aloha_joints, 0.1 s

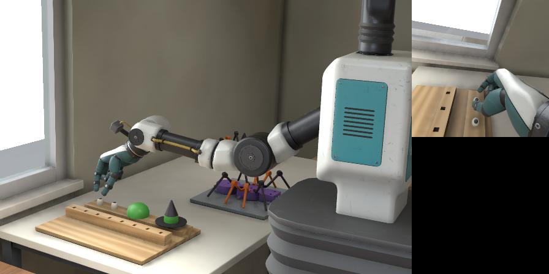R joints 49 -5 48 -2 -53 35, 724 -149 71, 17 39 -91, 92 -40 0, 12, tips 15 27 125, 15 66 125, 6 44 74, -10 41 66, -22 39 60. Torso joints 400. Base. Camera -298 1294 663, 43 -87 -24, -89 -45 3
[0.859, -0.091, 0.846, -0.029, -0.931, 0.614, 0.13, 0.015, 0.027, 0.125, 0.015, 0.066, 0.125, 0.006, 0.044, 0.074, -0.010, 0.041, 0.066, -0.022, 0.039, 0.060, 0.400, 0.000, 0.000, 0.000]

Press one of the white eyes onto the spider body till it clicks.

[0.859, -0.091, 0.843, -0.031, -0.930, 0.614, 0.12, 0.015, 0.027, 0.125, 0.016, 0.066, 0.126, 0.006, 0.044, 0.074, -0.010, 0.041, 0.066, -0.021, 0.039, 0.059, 0.400, 0.000, 0.000, 0.000]
